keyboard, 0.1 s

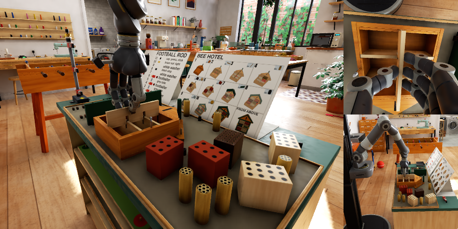R -131 183 548, -7 99 7, -65 -10 75, 4, tips 0 -15 175, 30 13 178, 0 13 177, -30 12 177. Camera 309, 0 36 93, 100 0 0

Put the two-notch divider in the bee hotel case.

> f8 x4
